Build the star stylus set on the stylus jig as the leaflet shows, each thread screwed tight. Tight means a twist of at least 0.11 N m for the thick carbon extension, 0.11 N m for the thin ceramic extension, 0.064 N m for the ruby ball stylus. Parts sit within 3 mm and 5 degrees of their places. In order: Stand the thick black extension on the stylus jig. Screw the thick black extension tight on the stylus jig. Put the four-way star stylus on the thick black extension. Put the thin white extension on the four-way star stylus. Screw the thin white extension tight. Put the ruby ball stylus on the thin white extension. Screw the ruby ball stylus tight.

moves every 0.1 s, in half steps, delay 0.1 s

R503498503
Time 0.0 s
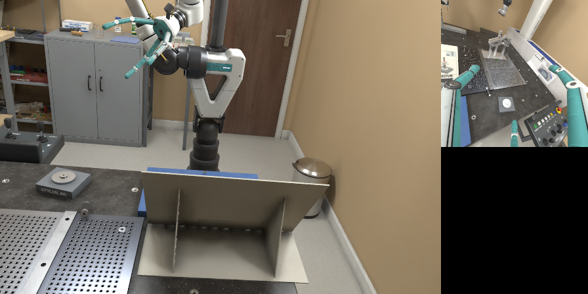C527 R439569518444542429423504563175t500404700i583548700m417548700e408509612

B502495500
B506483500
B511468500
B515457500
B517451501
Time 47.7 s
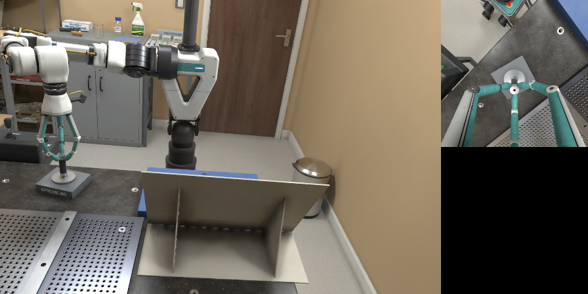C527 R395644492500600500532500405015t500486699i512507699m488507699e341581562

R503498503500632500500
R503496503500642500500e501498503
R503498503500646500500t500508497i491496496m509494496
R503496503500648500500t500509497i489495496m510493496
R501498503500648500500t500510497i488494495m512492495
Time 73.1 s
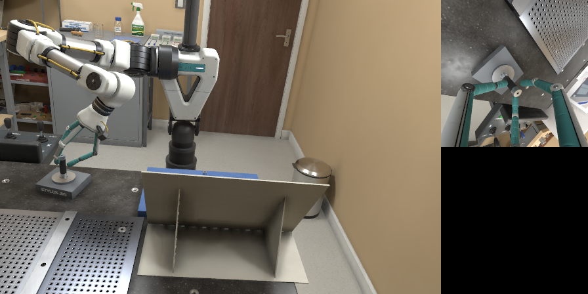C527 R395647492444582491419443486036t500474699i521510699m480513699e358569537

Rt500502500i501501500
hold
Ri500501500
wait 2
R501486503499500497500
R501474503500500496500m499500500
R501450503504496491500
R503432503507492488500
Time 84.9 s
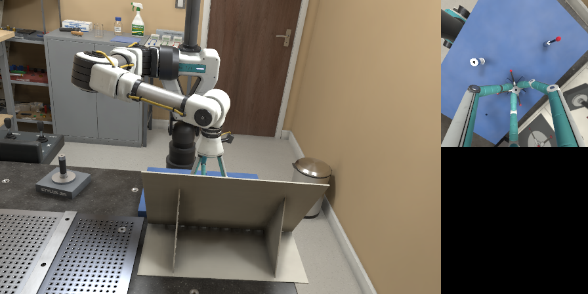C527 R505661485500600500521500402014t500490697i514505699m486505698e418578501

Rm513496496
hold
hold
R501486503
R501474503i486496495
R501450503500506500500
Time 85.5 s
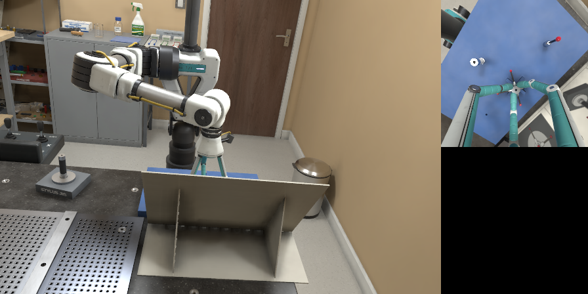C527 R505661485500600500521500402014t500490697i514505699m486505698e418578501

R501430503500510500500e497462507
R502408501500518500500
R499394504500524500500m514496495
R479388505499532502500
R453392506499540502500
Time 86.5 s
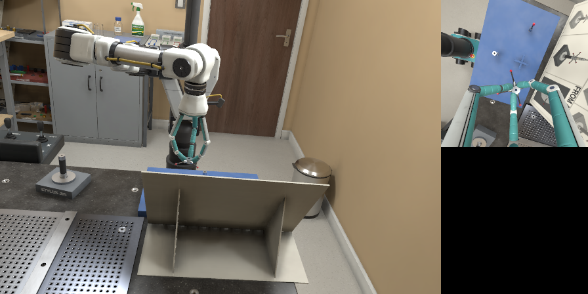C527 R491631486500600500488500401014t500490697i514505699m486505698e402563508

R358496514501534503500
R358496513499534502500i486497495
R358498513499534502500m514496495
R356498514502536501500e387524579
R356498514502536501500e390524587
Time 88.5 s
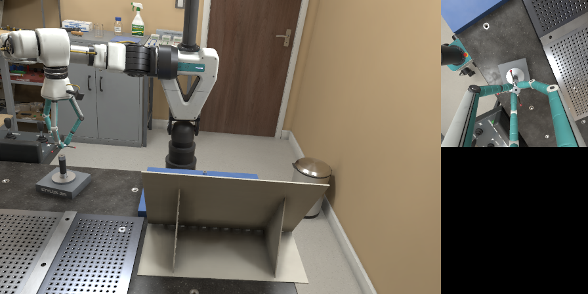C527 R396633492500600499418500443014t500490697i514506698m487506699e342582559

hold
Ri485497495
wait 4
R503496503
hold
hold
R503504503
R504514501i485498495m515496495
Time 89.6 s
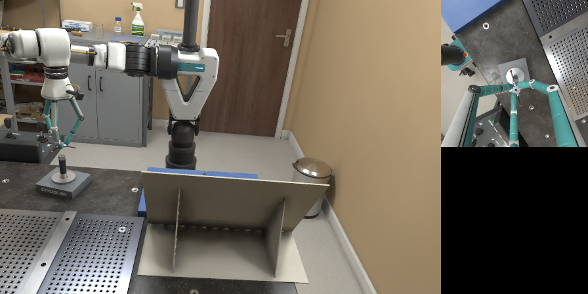C527 R396633492500600500418499443014t500490697i514506699m487506699e342582559

R501526503501498498500
R501530503
R501528503i485497495
R503522503
R504516501
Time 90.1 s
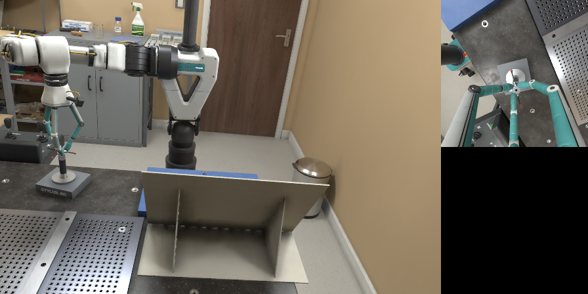C527 R396638492500600500418500443014t500490697i514506699m486506699e341584560

R504510501m515497495
R501506503t500502499
Ri489497496m512498496
Rt500501500i496499499m504499499
Rt500499500i500501500m499500500
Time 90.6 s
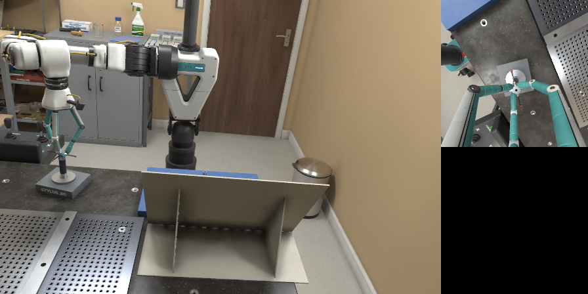C527 R396640492501600500418500443015t500490697i514506699m486506698e341584560

Rt500498500i501501500m499501500
Rt500498500i501501500m498501500
Rt500497500i502502500m498502500
Rt500493500i504504500m495504500
Rt500490502i506505501m494505501
Rt500491502m496504501
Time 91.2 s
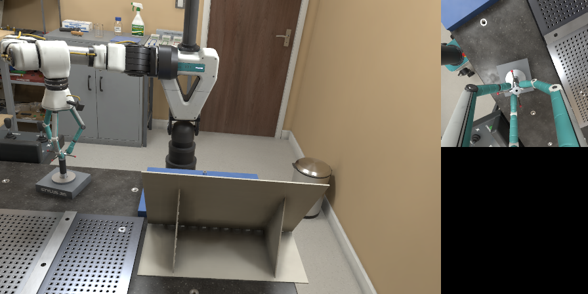C527 R396641492500600500418500443026t500483697i518509699m482509699e341584561

hold
Ri500501500
Rt500499500
Rt500499500
Rm500501500
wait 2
R504486501
R503472503i499499500m501499500
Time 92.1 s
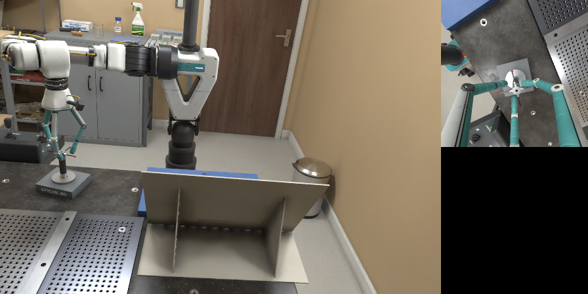C527 R396641492500600500418500443036t500475699i521513699m479512699e341584561

R503448503499498502500i500499500m500499500
R509430504499496502500e507478492
R540430507500490500500m499500500e512468479
R576442514500486500500i500501500
R610466520502484501500
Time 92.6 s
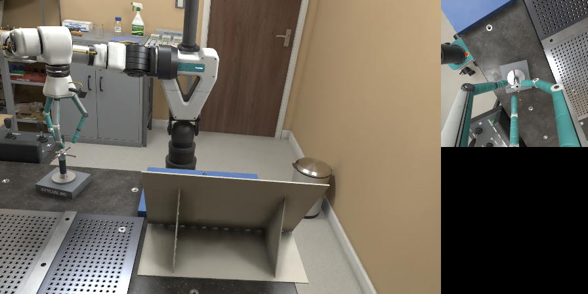C527 R399630493500600499420500440036t500475699i521512699m479512699e342581558

R631488522502482501500
R643502524500482500500
R646508526500484500500e551464427
R646508526500484500500
R646510526501484498500
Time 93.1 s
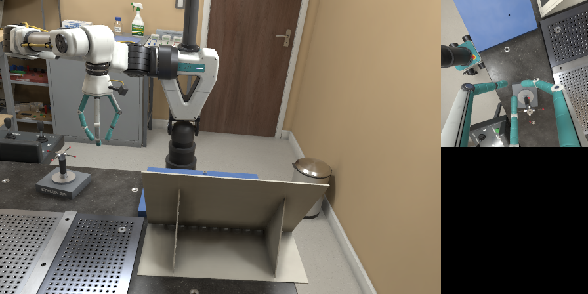C527 R425629497499600500428499431036t500475699i521513699m479512699e351573545

R648510526501484498500
R648510528501482498500e584468421
R648510528501482498500
R648510526499482497500
R646512526499484497500
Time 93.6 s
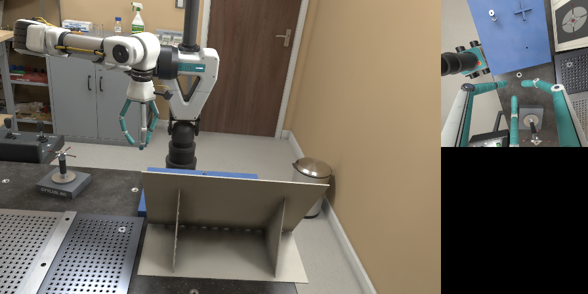C527 R455631502499600500436500423036t500475699i521513699m479512699e369565527

R646510526499484497500e615482433
R646510526501484498500e621480439
R648512526501484498500e626484445
R644518527500482500500e628492450
R636526524498482499500e625502458
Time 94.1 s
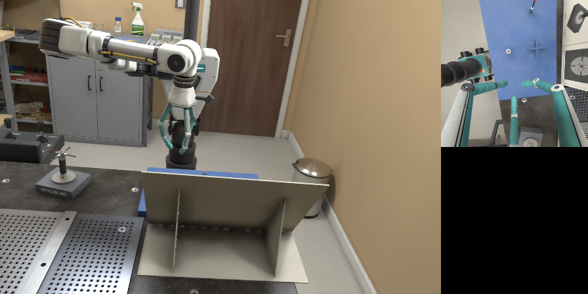C527 R485634506499600500446500416036t500475699i521513699m479512699e394560512

R614540522498482499500e606510468
R587552518499484497500
R553552512501486498500
R528542506
R509526504
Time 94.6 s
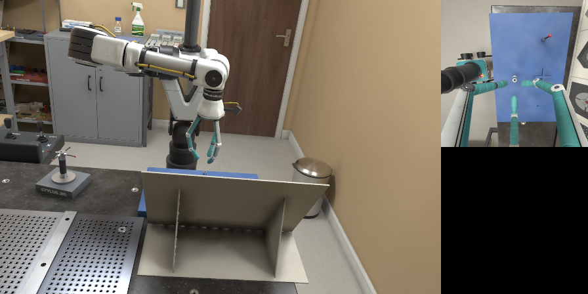C527 R504643509499600500456500410036t500475699i521513699m479512699e416562505

hold
hold
hold
hold
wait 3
R501510503t500504500i496497500m505498500
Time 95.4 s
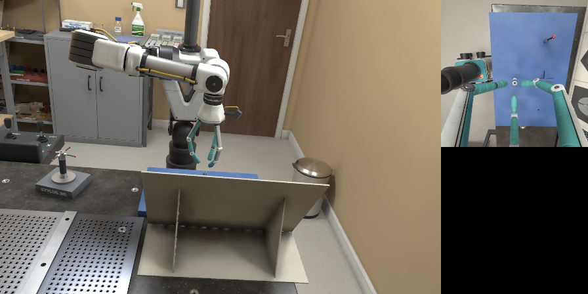C527 R504645509500600500457500410036t500475699i521513699m479512699e417564505

R501520503
R502532501t500504500i496497500
R502538501t500503499i496498499m503498499
R502540501t500507498i491495497m509495497
R501536503t500501500i498499500m502499500
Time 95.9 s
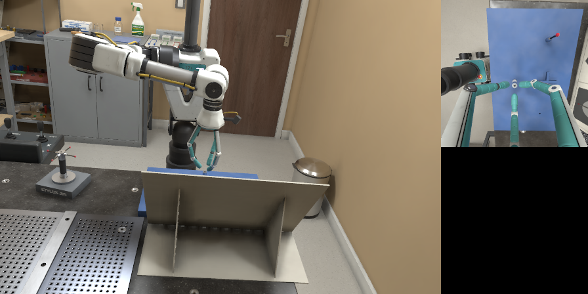C527 R505651509500600500457500410024t500481699i515509699m484509699e417566504

R501532503t500503500i495497499m505497499
R501526503t500497502i505503502m495503502
R501518503t500498501
hold
hold
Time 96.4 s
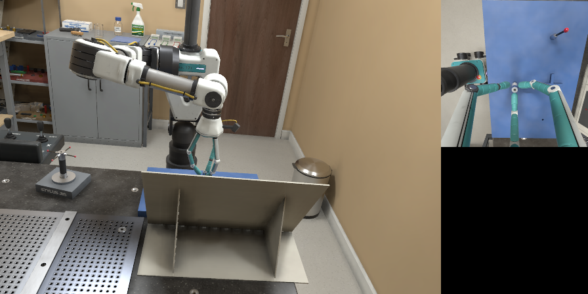C527 R504656509500600500457500410022t500482700i514508699m485509699e417570503

hold
Rt500503500i498499500m502498500
Rt500509500i496497500m504497500
Rt500505500i496497500m504497500
Rt500505500i496498500m505498500
Rt500503500i495498500m505498500
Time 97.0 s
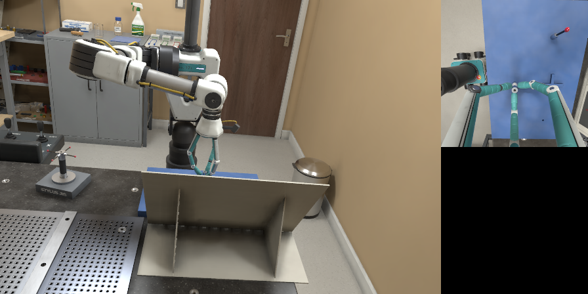C527 R504657509500600500457500410014t500488700i513507700m487507700e417570503

Rt500502499i498499499m502499499
Rt500505498i493496497m507496497
Rt500509496i488493494m512493494
Rt500510496i486492494m514492494
hold
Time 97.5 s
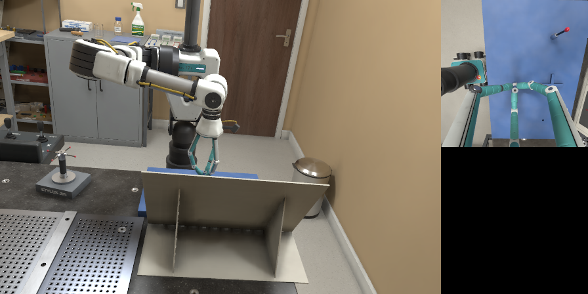C527 R504657509500600500457500410009t500490699i511506699m490506699e417570503

Rm513494495
hold
hold
R501486503
R501474503
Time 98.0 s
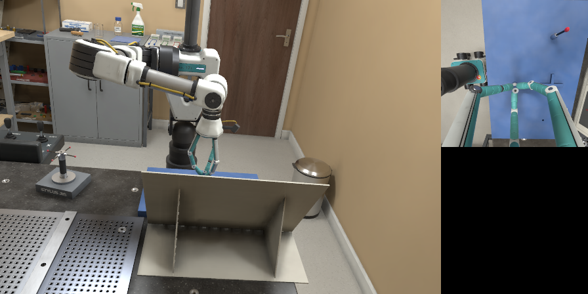C527 R504657509500600500457500410008t500491698i510506699m490505699e417570503

R501454503498498499500
R501438503
R503422503500494500500e491462512
R503408503500492500500e494454515
R502394501500490500500
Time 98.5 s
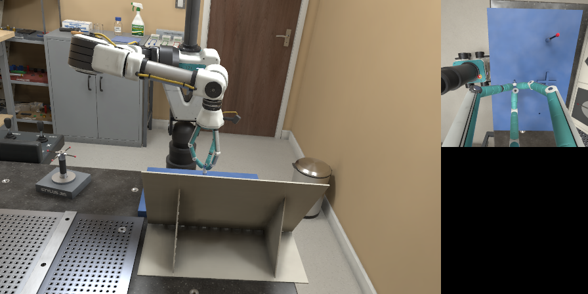C527 R504650509500600500457500410008t500491698i510506699m490505699e416566504

R497384501500488500500
R475382499499486502500
R451388494499484502500t500508498i486493495m514494495
R416412490499482502500
R388440485500482500500e393496534
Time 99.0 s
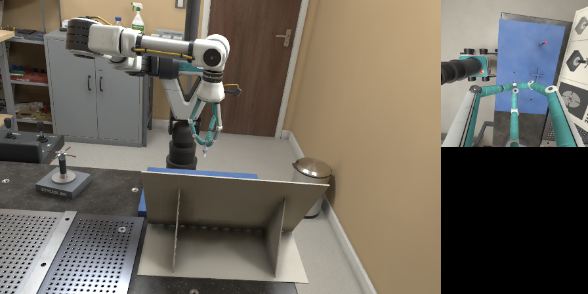C527 R503628509500600500465500406008t500491698i510506699m490505699e412556508

R370466483502482501500e376512539
R360484481502484501500e367524546
R358492480501486503500
R358498480499486502500i485493494m514495495
R358498480499486502500
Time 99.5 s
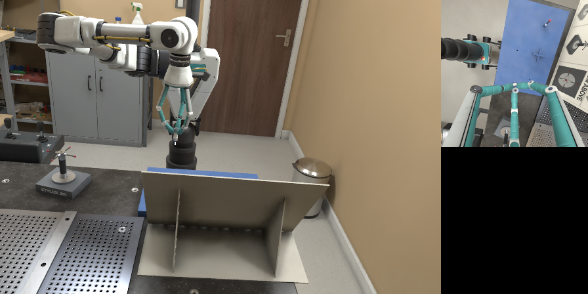C527 R476618504501600500477500403009t500491699i511506699m490505699e388558516

R358498480499486502500e386542568
R358498480501484503500e393542573
R358498480501484503500e399538579
R358498480501486503500
R358496480499486502500
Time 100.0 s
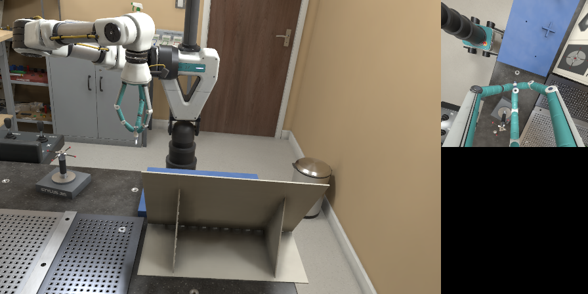C527 R449618500501600500487500401009t500491699i511506699m491506699e365566530

R358496480499486502500
R358498480499486502500
R360500481499486502500t500507497i484494494
R363500482499486502500
R375502485499486502500
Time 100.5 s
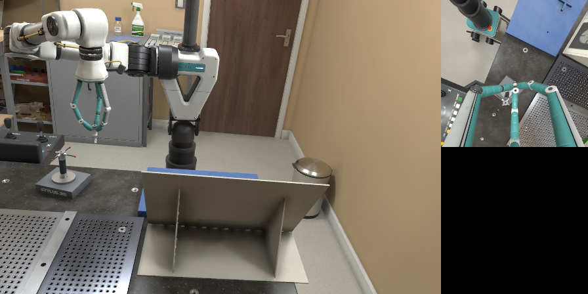C527 R417618495501600500498500400009t500491699i511506699m491506699e350575546

R394506486499488502500
R424512491501490503500
R453514493501492503500
R479510499
hold
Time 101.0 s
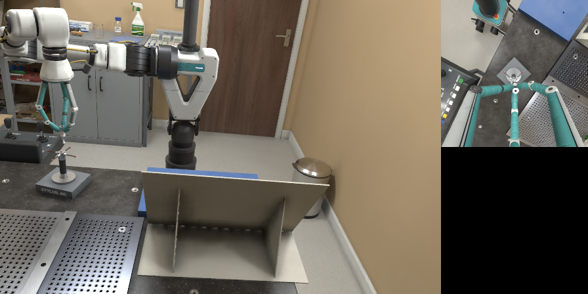C527 R397620492501600500506500400009t500491698i510507699m490506699e344580555

hold
hold
hold
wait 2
R500506504494500500500
R500514506487500499500
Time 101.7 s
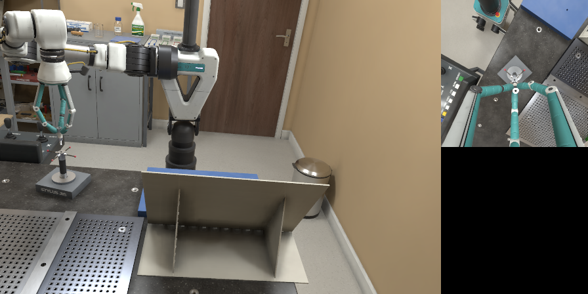C527 R395621492500600500507500400009t500491698i510507699m490506699e344581556

R499520508487500499500
R499522508490500498500
R500520504
R501518503
R501512503t500506499
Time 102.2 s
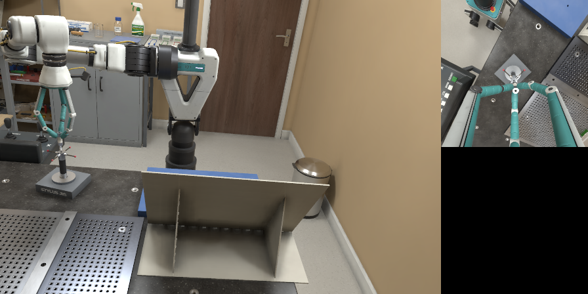C527 R395626492500600494507494400009t500491698i510507699m490506699e341583560

R503510503
R503510503
R503512503
R503514503
R501518503
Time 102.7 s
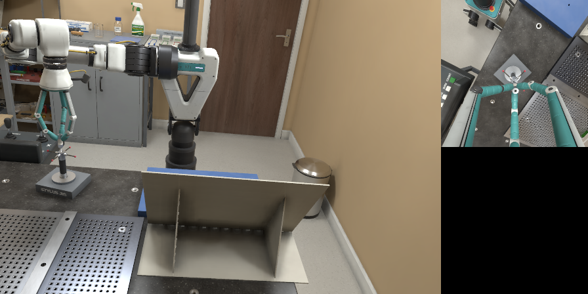C527 R395628492501600493507493400008t500491699i510506699m490506699e341584561

R501520503
R500520500
hold
R500514500m514497496
hold
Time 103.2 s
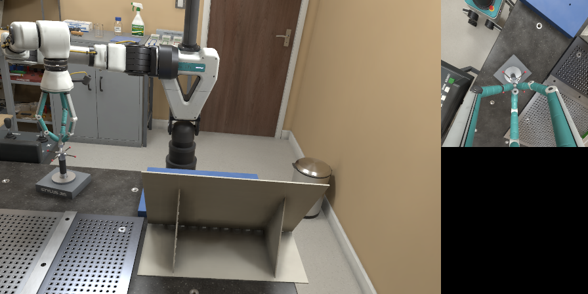C527 R395629492501600493507493401008t500491699i510506698m491505698e341584562

hold
R499508502
R499502502
R500496500504500501500
R501492498
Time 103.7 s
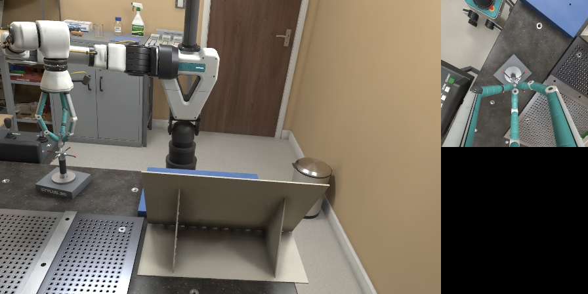C527 R395629492501600493507493400008t500491699i510506699m491506698e341584562

R501490498508500501500
R501488498511500500500
R503488499510500502500
Re505490493
hold
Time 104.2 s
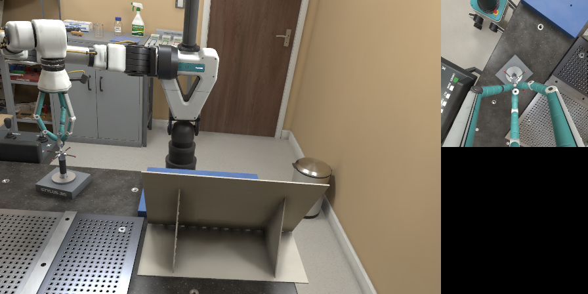C527 R395628492500600499507499400008t500491699i510506699m491506699e342583558

hold
hold
hold
hold
hold
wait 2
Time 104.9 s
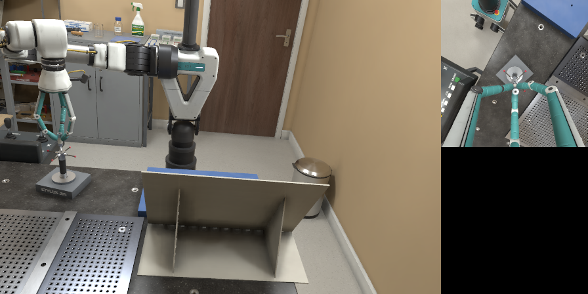C527 R395627492500600500507500400008t500491699i510506699m491506699e342582558

R503498503
R503500503
R503504503
R501506503
R501506503
R501506503
R503506503
Rt500507497i484495494m513495495
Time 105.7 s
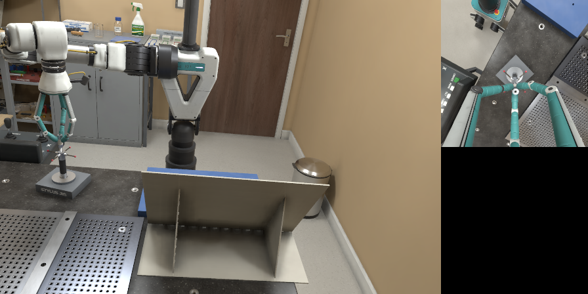C527 R395629492500600500507500400008t500491699i510506699m491506699e342582558

hold
hold
hold
R501502503
R501506503
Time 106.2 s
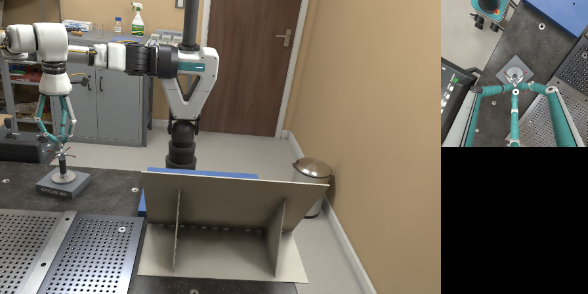C527 R395630492500600500507500400008t500492698i510507699m490506699e342582558

R501508503
R503508503
R503510503
R503510503
hold
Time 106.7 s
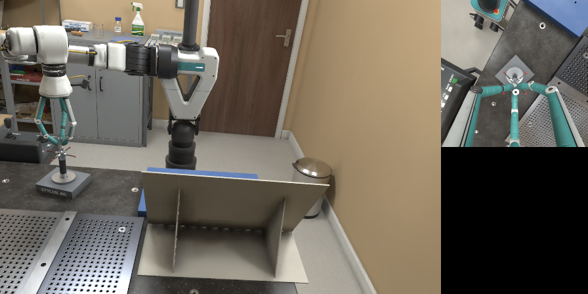C527 R395631492500600500507500400008t500492698i510507699m490506699e342583559

Rt500506498i484493493m514496495
Ri485493494
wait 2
R502500501500544500500
R502500501500586500500
R502500501500620500500
